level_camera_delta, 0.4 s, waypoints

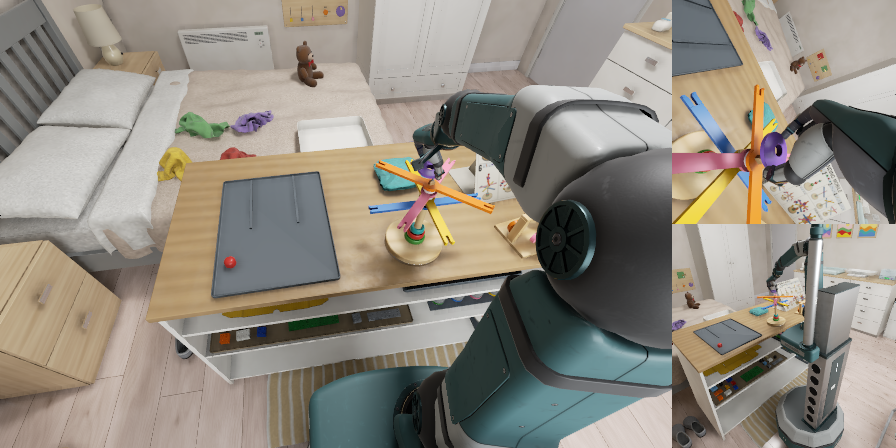R 217 445 550, 32 94 11, -30 -1 95, 33, tips 14 12 124, 15 77 125, 7 44 67. Base. Head -5 50. Camera 1525, 0 77 64, 100 0 0

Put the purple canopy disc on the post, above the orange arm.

R515507500501501500486t501506500i501495500m500500500 B500500500 E500500
